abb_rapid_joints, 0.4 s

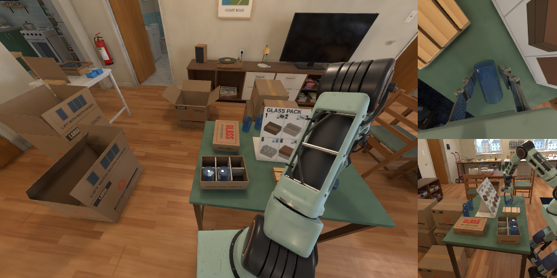R joints 30 44 -28 99 21 40 -128, 336 -426 33, -5 -9 -99, 87 -50 0, 62. Torso joints 308. Base. Camera 1 133 666, 70 -2 -72, -3 -100 0
MoveAbsJ [30.5,43.7,-28.3,99.4,21.3,40.1,-127.8], vmax, fine, tool0;
g_MoveTo 62.1;
Set_torso [307.8];
Set_base [0.0,0.0,0.0];

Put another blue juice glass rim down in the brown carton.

MoveAbsJ [8.6,49.3,-42.8,105.0,14.3,31.5,-110.7], vmax, fine, tool0;
